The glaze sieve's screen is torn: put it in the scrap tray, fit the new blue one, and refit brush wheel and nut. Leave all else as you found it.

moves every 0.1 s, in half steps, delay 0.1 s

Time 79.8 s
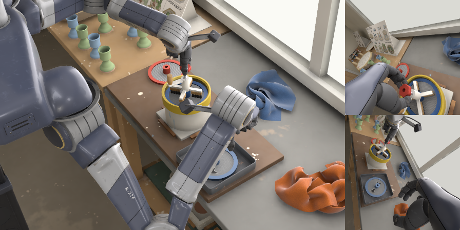C544 R524740474500600500521500598039t515520624i524574625m507574625r490540566l479539560e483739404 L496758563500600500496500400023t515473624i524435625m506436625r490457556l478458551e435707585

hold
L493506502e497498503
L492512503e500490503
L493514505501500499500e500490503
L496512502e503490500
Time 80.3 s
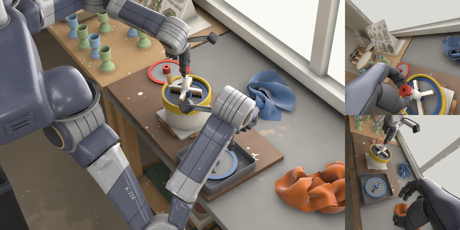C544 R524741474500600500521500598039t515520624i524574625m507574625r490540566l479539560e483739404 L495760563501600501496501400023t515473624i524435625m506436625r490457556l478458551e434706586

L497506500500500500500e500498500
L497500500e501500499
hold
hold
L497504500
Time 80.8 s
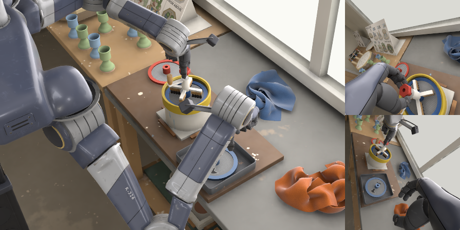C544 R524741474500600500521500598039t515520624i524574625m507574625r490540566l479539560e483739404 L495761563500600501496501400023t515473624i524435625m506436625r490457556l478458551e434705586

L497508500
L497512500
L497510500
L497506500t503484496
Lt503482495i498511497
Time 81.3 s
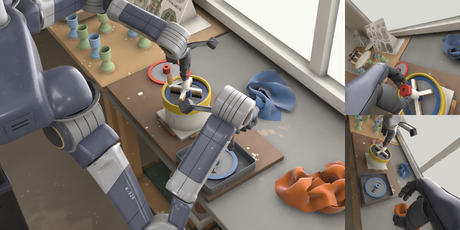C544 R524741474500600500521500598039t515520624i524574625m507574625r490540566l479539560e483739404 L495764563500600501496501400023t515473624i524435625m506436625r490457556l478458551e434707586

hold
Lt503480494i498512496m500507497
L496500502500506500500t503475492i498515495m500510496
L496500502500544500500t504473491i498516495m499511496
L499500501500584500500e446474551
L497500503500604500500
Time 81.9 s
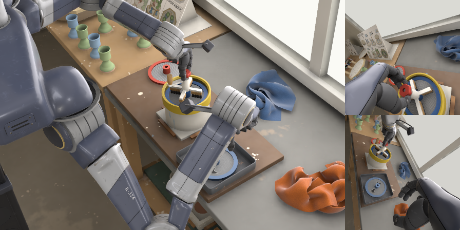C544 R524741474500600500521500598039t515520624i524574625m507574625r490540566l479539560e483739404 L495764563500600501464501407022t516473624i524435625m506437625r490457556l478458551e428704591

L497500503500608500500t502476492i497514495m500508497e411474560
L497500500500608500500t501480494i498513496m501506498e406476553
L497500500500606500500t500478493i498514495m501507497e416474540
L499502499497592500500t500475491i498516494m500508496e439462526
R497498500 L497502497497578500500t501474491m500509496
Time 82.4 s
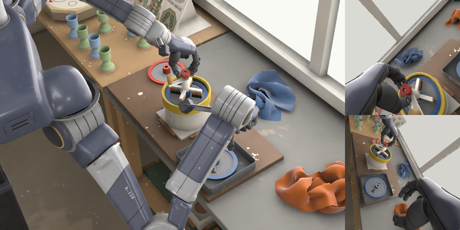C544 R524740474500600500521500598039t515520624i524574625m507574625r490540566l479539560e483739404 L495764564500600500403500478022t516473624i524435625m506436625r490457556l478458551e407696604

L496500499500570500500m499510496e475470510
L497500500500564500500t502474491
L497500500497560500500i498517495
L497500500497558500500
L497500500500560500500e497568497
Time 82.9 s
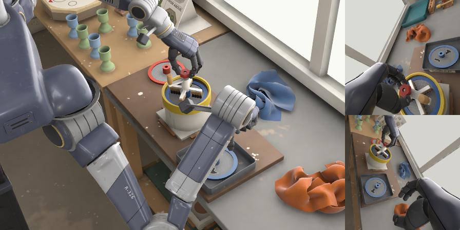C544 R524741474500600500521500598039t515520624i524574625m507574625r490540566l479539560e483739404 L495764564500600499407500537022t515472624i524434625m505436625r490457556l478458551e402694605

L499500499500570500500t501478493i498515495m501508497e509598487
L499500499500578500500t501483495i498513496m501506498e528600474
L496502499500588500500t501478493i498515495m500508497
L496502499501600501500t501482494i498513496m500507497
L497502497501606501500t501480494i498514496m500508497
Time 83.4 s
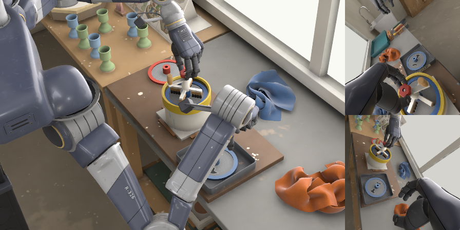C544 R524740474500600500521500598039t515520624i524574625m507574625r490540566l479539560e483739404 L496764563500600499460501592022t515472624i524434625m506436625r490457556l478458551e412712599

L496502499501606501500t502477492i498515495m500510496
L496500499500588500500t501486496i499508497m500505498e591474447
L496500499501552501500t500498500i500501500m500501500
L494500500503520500500t501501500i500498500m500498500
L496500502503500500500t500502500i500496500m500496500
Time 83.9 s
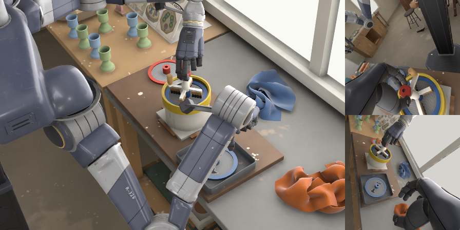C544 R524741474500600500521500598039t515520624i524574625m507574625r490540566l479539560e483739404 L496764563499600499522502598024t514475625i524435625m506436625r490457556l478458551e429708589

L497500503503480500500t501502499i500495500m500495500
L497500503500458500500t501503499i500495500m500495500r500501502l500501501
L497500503500434500500t501503500r500502504l500502504e438514539
L497498503501410499500t500502500r500503505l500501503
L496498502501398499500t500500501m500499501r500501506l501501505
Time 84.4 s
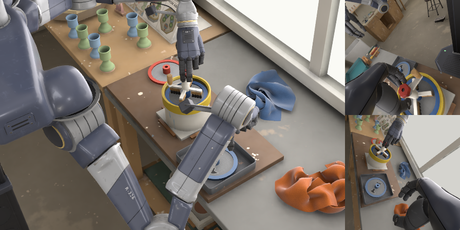C544 R524741474500600500521500598039t515520624i524574625m507574625r490540566l479539560e483739404 L496764564499600500474500597035t515479624i524428625m506429625r490459559l478460554e417712597

L496498502499400499500e415504534
L497496500500406497500r500500504l500500503
L499496499500414497500l500500502
L499498499499422499500r500500502l500500502e471486511
L497500500500426500500
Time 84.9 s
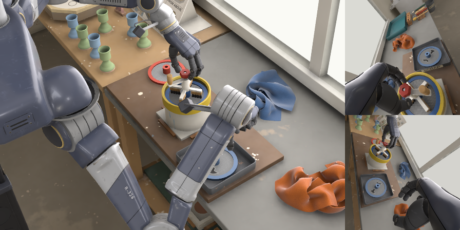C544 R523741474500600500521500598039t515520624i524574625m507574625r490540566l479539560e483739404 L495764564500600499410500544035t515478625i524428625m506429626r490460565l478460558e400710604

L497500500500428500500r500500501
L497498497500428500500
L497498497500424500500l501501501
L499498499500414500500
L500498500501404499500e565524473
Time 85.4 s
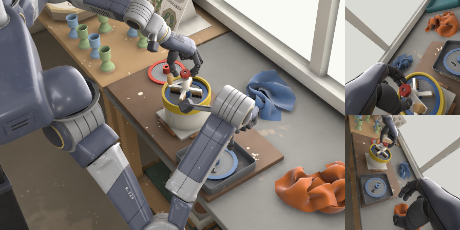C544 R523740474500600500521500598039t515520624i524574625m507574625r490540566l479539560e483739404 L495764564500600499404500473035t515478625i524428625m506429626r490460566l479461560e404711602

L500498500501396499500
L499500499500390500500e595522448
L496500499500388500500
L496500499501390501500e591520429
L494502497500390503500e586504429
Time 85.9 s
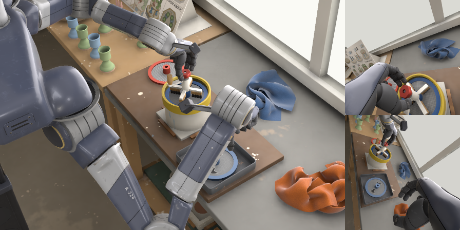C544 R524741474500600500521500598039t515520624i524574625m507574625r490540566l479539560e483739404 L495764564502600500463501407035t515478625i524428625m506429626r490460566l479461560e423716592

L494502497499390504500e582464439
L497500497500390503500e577424448
L499496499501392501500t500496500i500502501m500504500e564414450
L497494500500408500500t500494500i500504501m500506500e549436455
L497496500499428499500t500494500i500505500e531460466
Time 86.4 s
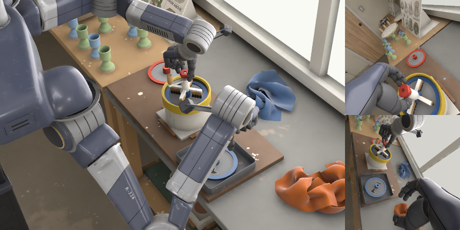C544 R524741474500600500521500598039t515520624i524574625m507574625r490540566l479539560e483739404 L495764563500600501559501420032t515476625i524429626m506430626r490460566l479461560e443705576

L497498500499454499500t500499500i500507500m500505500
L497498503500478500500t501490497i500505498m500504498r500500499l500500499e511490485
L496500502499496501500t502480493i499509497m499510495r500500497l500500498
L497498500499510501500t503476492m499510495l501500497e501486499
L496498499500532500500t503480494r500500497
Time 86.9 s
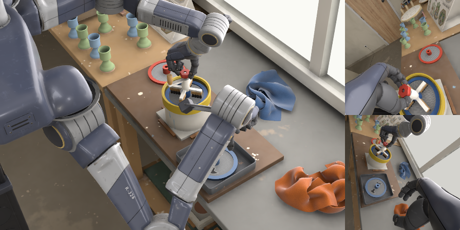C544 R524741474500600500521500598039t515520624i524574625m507574625r490540566l479539560e483739404 L496764563499600501578501438023t515472624i524435625m506434625r490460564l479461558e447698571

L496496499500554500500r500500497l501499497
L496496502499578499500t500482495r500500497e478472534
L496498502499598499500r500500497l500500498
L496498502500608500500t499480494i499509498r500500497l500500498e463464547
L497496500500608500500t500477493i498510498m500511496l500500498
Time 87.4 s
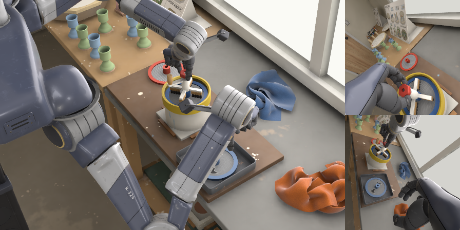C544 R523741474500600500521500598039t515520624i524574625m507574625r490540566l479539560e483739404 L495764563500600500522500403023t516472624i524434625m506434625r490460560l479461554e442692579

L497496500500608500500t500475491i498511497m500512495r500499497l500499498e443462554
L496498502501608499500t500474490i498512496m500513494e431458556
L496498502500608500500l500499499
L496498502500608500500r499499499l500499499e414472554
L496498502499604499500
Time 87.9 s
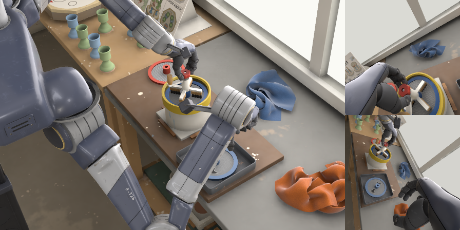C544 R524740474500600500521500598039t515520624i524574625m507574625r490540566l479539560e483739404 L495764563500600501421500439022t516471624i524435625m506434625r490459557l479459552e421681596

L496498502497598500500e434474529
L496498502497582500500t499475491r500498499l500499499
L497498500499560499500
L497498500499546499500e489474498
L497498500499542499500
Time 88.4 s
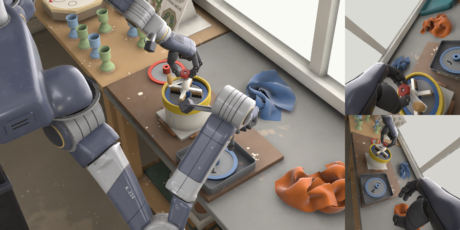C544 R524741474500600500521500598039t515520624i524574625m507574625r490540566l479539560e483739404 L495764563500600500400500506022t514470624i524434625m506433625r490457556l478458551e410673600

L499498501500542500500e490516508
L500498503500544500500e476568524
L500498503499548501500e465610530
L497498503499552499500t501484495i499508498m500511496e473620518
L499498501499554499500t501481494i498509498m500512496e489608503
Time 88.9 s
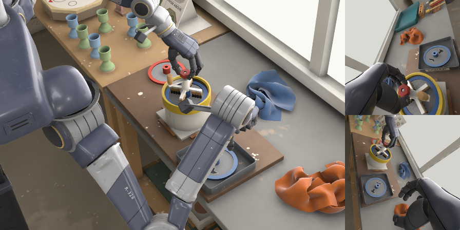C544 R523740474500600500521500598039t515520624i524574625m507574625r490540566l479539560e483739404 L495764563500600499412500548022t514471624i524435625m506433625r490457556l478458551e403692605

L499496501500564500500t501484495i499508498m500511496e511606488
L499498501501580501500t500481494i498510497m500512495
L499500501500594500500t501477492i498512496m500514494
L497500500500604500500t501475491m500515494
L497498500501602499500e599492452
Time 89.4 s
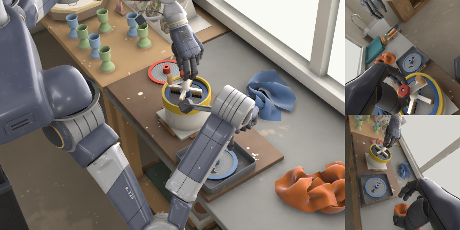C544 R523740474500600500521500598039t515520624i524574625m507574625r490540566l479539560e483739404 L495764563500600499462501593022t514471624i524435625m506433625r490457556l478458551e410708601

L497498500501586499500m500514495
L497498500501564501500t500485496i499507498m500509497
L496498499501538501500t500496499i500502499m500502499
L496498499501520499500t500501500i500499500m500499500
Lt500502500i500497500m500497500
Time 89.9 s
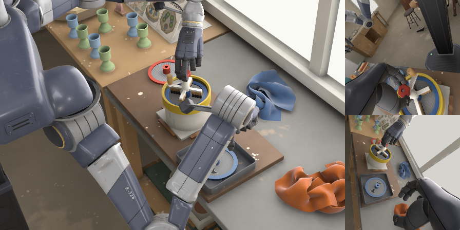C544 R524741474500600500521500598039t515520624i524574625m507574625r490540566l479539560e483739404 L495764563500600499524501597025t514473624i524434625m507433625r490457556l478458551e430706590

L497498500t500502500i500496500m500496500
Lt500503500i500496500m500496500
Li500498500m500498500
L497500500501492501500r500501501l500501501
L497500500500470500500t500502500i500499500r500501502e474500520
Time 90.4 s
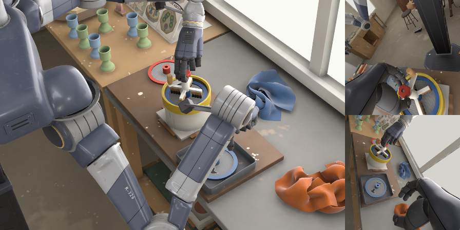C544 R524741474500600500521500598039t515520624i524574625m507574625r490540566l479539560e483739404 L495764563499600500522500598033t514477624i524430625m507428625r490457556l478458551e430706590

L496498499500444500500t501501500r500502506l501502505
L494498500500416500500t501501500r500501504l501501504
L494498500499398499500r500503504l501502506e405512549
L496498499500394497500r500502504
L497498497500398497500l500501504e427470534
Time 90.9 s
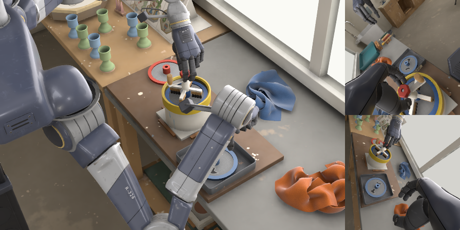C544 R523740474500600500521500598039t515520624i524574625m507574625r490540566l479539560e483739404 L495764563499600500455500589034t515478624i524429625m507428625r490460562l479461557e414708599

L500498497500414497500i500499500l500500502
L499498499499430499500r500499501e477446514
L499498499499436499500r500499501
L497498497500438500500r500499501e501458501
Re501500501 L497498497500440500500e507486498
